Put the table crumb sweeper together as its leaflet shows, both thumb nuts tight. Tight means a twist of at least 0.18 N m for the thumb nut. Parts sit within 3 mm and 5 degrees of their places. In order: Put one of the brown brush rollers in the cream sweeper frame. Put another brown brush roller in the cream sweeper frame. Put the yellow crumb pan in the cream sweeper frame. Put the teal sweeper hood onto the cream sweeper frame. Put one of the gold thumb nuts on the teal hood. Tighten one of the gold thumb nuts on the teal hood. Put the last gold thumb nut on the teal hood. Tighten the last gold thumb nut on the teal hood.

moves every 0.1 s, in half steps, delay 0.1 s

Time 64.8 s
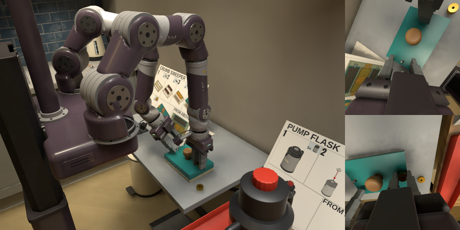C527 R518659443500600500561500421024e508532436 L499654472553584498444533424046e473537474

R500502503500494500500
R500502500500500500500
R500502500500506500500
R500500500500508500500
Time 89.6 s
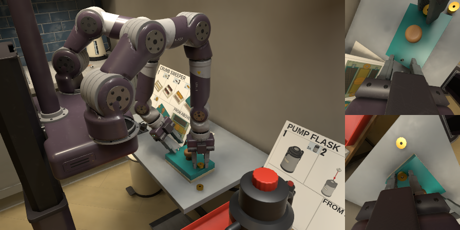C527 R519659443499600499403499475033e512532438 L498655472553585497444533424045e473538474

R499498499500384500500
R499498499500384500500
R499498499500384500500
R499500499500384500500
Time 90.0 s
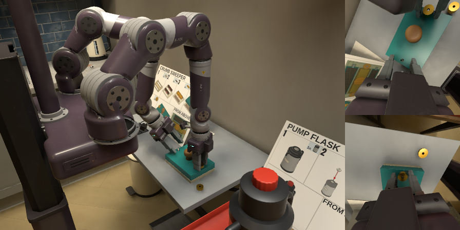C527 R519659443500600499446499416033e512532438 L498655472553585497444533424045e473538474

R499500499500384500500
R499498499500384500500
R499498499500384500500
R499498499500386500500
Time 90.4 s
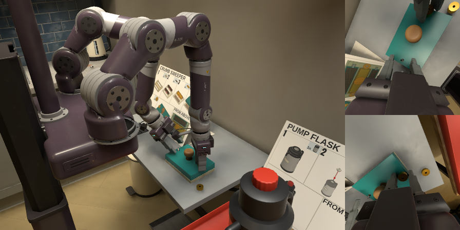C527 R519659443499600500537500407033e512532438 L498655472553585497444533424045e473538474

R500500500500386500500
R500500500500384500500
R499498499499384499500
R500498500499386499500
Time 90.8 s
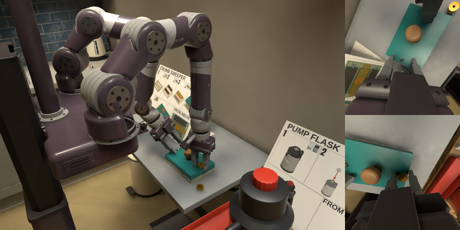C527 R519659443499600500594501466033e512532438 L498655472553585497444533424045e473538474

R499498501500386500500
R497500500499384501500
R500498500500384500500
R499498499499384499500
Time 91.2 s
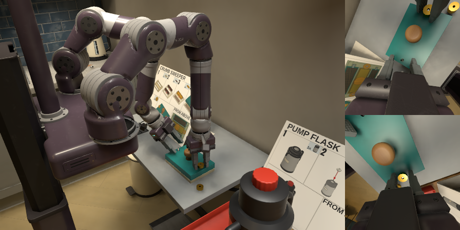C527 R519659443499600499587501549033e513532438 L498655472553585497444533424045e473538474

R500498500499386499500
R500498500500386500500
R500498500500384500500
R500500500500384500500
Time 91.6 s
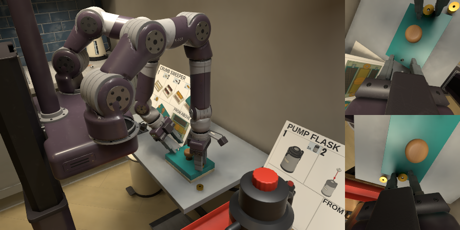C527 R519659443499600499522501598033e513532438 L498655472553585497444533424045e473538474

R499500501500386500500
R499498501500392500500
R499498499500432500500
R499498499500474500500
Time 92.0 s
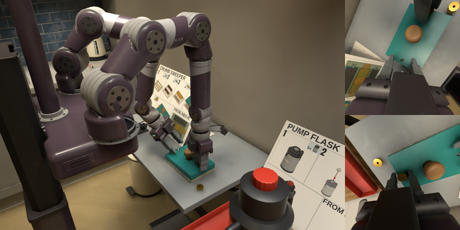C527 R519659443499600499453500588033e513532438 L498655472553585497444533424045e473538474

hold
hold
R499500499500550500481
R499500499501598499500
